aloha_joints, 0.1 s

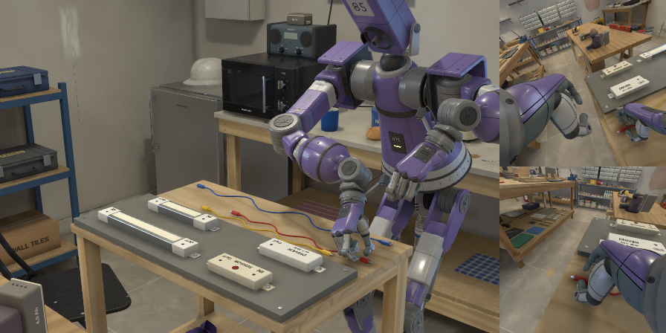R joints 94 0 -94 83 27 -59 107, 505 225 8, -2 46 -89, 100 3 0, 12, tips 17 28 107, 18 66 107, 7 44 75, -10 40 67. L joints 101 81 -66 110 83 -58 38, 514 319 188, 1 -29 -96, -100 -4 0, 12, tips 17 -28 106, 18 -66 108, 6 -43 74, -10 -40 66. Torso joints 417. Base. Camera 1646 1044 689, -65 -69 -31, -72 69 -1
[1.761, 1.417, -1.157, 1.928, 1.442, -1.017, 0.666, 0.12, 0.017, -0.028, 0.106, 0.018, -0.066, 0.108, 0.006, -0.043, 0.074, -0.010, -0.040, 0.066, 1.649, 0.002, -1.643, 1.457, 0.478, -1.035, 1.863, 0.12, 0.017, 0.028, 0.107, 0.018, 0.066, 0.107, 0.007, 0.044, 0.075, -0.010, 0.040, 0.067, 0.417, 0.000, 0.000, 0.000]

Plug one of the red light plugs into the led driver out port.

[1.762, 1.417, -1.156, 1.928, 1.443, -1.018, 0.665, 0.12, 0.017, -0.028, 0.106, 0.017, -0.066, 0.107, 0.006, -0.043, 0.074, -0.010, -0.040, 0.066, 1.642, -0.003, -1.646, 1.448, 0.469, -1.030, 1.866, 0.12, 0.018, 0.028, 0.107, 0.018, 0.066, 0.107, 0.006, 0.043, 0.075, -0.010, 0.040, 0.067, 0.417, 0.000, 0.000, 0.000]
